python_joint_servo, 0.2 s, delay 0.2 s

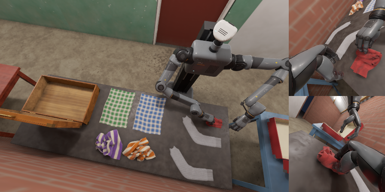R joints 42 32 -77 102 31 -15 18, 457 171 797, 12 47 -88, 24 84 48, 5, tips 16 33 124, 24 55 126, 6 55 126, -13 50 122. L joints 9 107 -30 132 76 -28 20, 482 310 900, 0 0 -100, -87 48 0, 40, tips 17 -18 123, 26 -75 124, 6 -75 124, -15 -75 121. Torso joints 616. Base. Camera 830 -405 1999, -39 -4 -92, -16 99 3
right.servo_j([0.731, 0.555, -1.341, 1.787, 0.546, -0.264, 0.316])
right.gripper.move(0.005)
right.move_thumb(0.016, 0.033, 0.124)
right.move_index(0.024, 0.055, 0.126)
right.move_middle(0.006, 0.055, 0.126)
right.move_ring(-0.013, 0.050, 0.122)
left.servo_j([0.158, 1.872, -0.516, 2.310, 1.331, -0.482, 0.351])
left.gripper.move(0.040)
left.move_thumb(0.017, -0.018, 0.123)
left.move_index(0.026, -0.075, 0.124)
left.move_middle(0.006, -0.075, 0.124)
left.move_ring(-0.015, -0.075, 0.121)
torso.move(0.616)
base.move(0.000, 0.000, 0.000)

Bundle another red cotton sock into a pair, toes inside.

right.servo_j([0.749, 0.664, -1.367, 1.888, 0.576, -0.293, 0.323])
right.gripper.move(0.000)
right.move_thumb(0.023, 0.077, 0.101)
right.move_index(0.022, 0.027, 0.112)
right.move_middle(0.006, 0.038, 0.117)
right.move_ring(-0.013, 0.047, 0.121)
left.servo_j([0.158, 1.871, -0.516, 2.309, 1.331, -0.483, 0.351])
left.move_index(0.027, -0.075, 0.124)
